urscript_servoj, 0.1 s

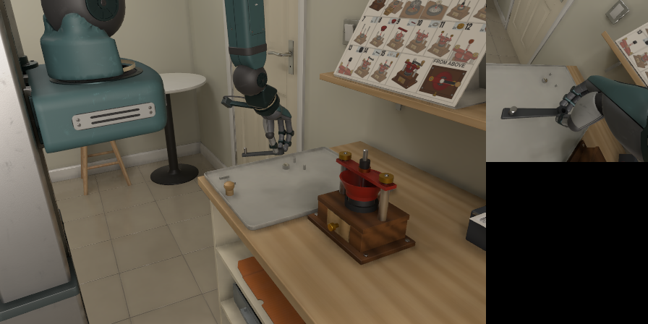R joints -18 52 124 -35 -6, 500 154 133, 4 -6 -100, 92 39 2, 15, tips 16 32 124, 23 62 125, 7 61 124. Torso joints 811. Base. Camera -37 -667 525, 42 81 -40, 88 -48 -4
servoj([-0.3128, 0.9141, 2.1681, -0.6055, -0.1083])
rq_move(216)
set_thumb([0.016, 0.032, 0.124])
set_index([0.023, 0.062, 0.125])
set_middle([0.007, 0.061, 0.124])
set_torso([0.811])
set_base([0.000, 0.000, 0.0000])

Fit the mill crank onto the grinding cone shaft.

servoj([-0.1959, 0.8370, 2.2108, -0.5590, -0.1054])
rq_move(254)
set_thumb([0.018, 0.055, 0.115])
set_index([0.021, 0.051, 0.121])
set_middle([0.006, 0.051, 0.120])
set_base([0.000, 0.000, -0.0001])
